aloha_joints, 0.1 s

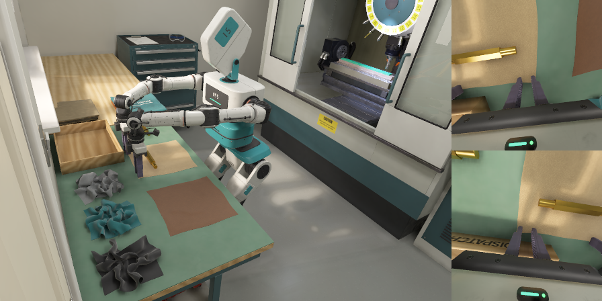R joints 92 11 -90 52 -88 91 -133, 597 -98 13, 0 0 -100, 10 99 0, 25. L joints 99 5 -111 40 111 -84 26, 621 108 13, 0 0 -100, 10 99 0, 25. Torso joints 228. Base. Camera 1026 1214 837, -54 -67 -51, -81 59 8
[1.729, 0.092, -1.938, 0.700, 1.940, -1.470, 0.457, 0.19, 1.608, 0.190, -1.577, 0.905, -1.541, 1.594, -2.325, 0.19, 0.228, 0.000, 0.000, 0.000]

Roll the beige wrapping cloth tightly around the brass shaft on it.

[1.726, 0.087, -1.938, 0.692, 1.940, -1.471, 0.454, 0.19, 1.607, 0.187, -1.577, 0.899, -1.541, 1.591, -2.327, 0.19, 0.228, 0.000, 0.000, 0.000]
